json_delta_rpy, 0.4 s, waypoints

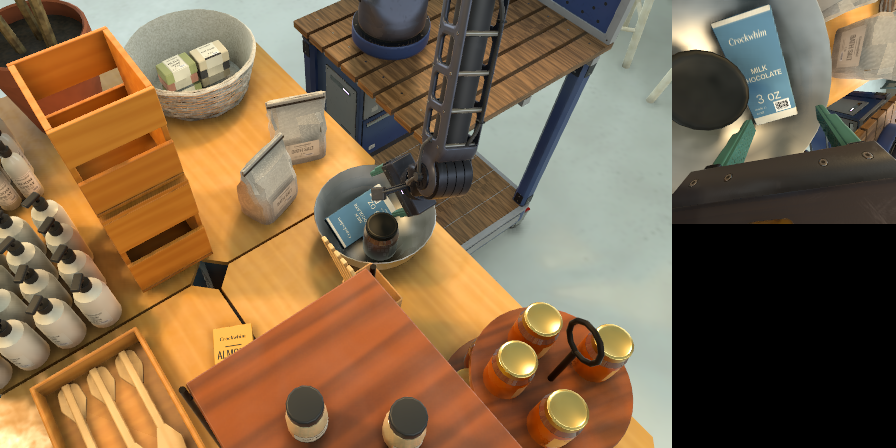R 468 316 838, 0 -57 -82, 0 -82 57, 85. Camera 973 830 1758, -33 -46 -82, -81 59 0

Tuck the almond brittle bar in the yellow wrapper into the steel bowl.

{"arm": {"position": {"x": 57.1, "y": 7.3, "z": 76.1}, "rotation": {"roll": 5.4, "pitch": 0.2, "yaw": 8.2}, "grip": 0.89}}
